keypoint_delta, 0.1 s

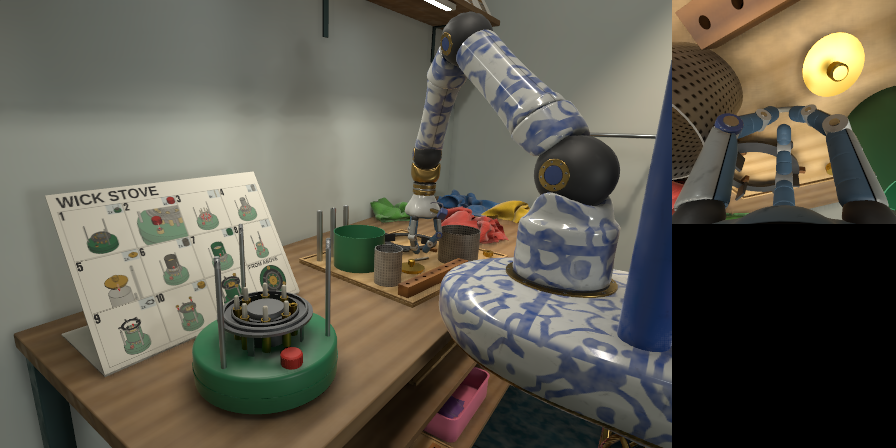R 232 345 1080, -1 100 0, -99 -1 16, 15, tips 0 -15 147, 13 8 147, -13 8 146. Base. Camera 394, 0 25 97, 100 -1 0

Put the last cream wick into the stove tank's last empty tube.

R497488500505500493499501506i500500500m499500500 B500500500
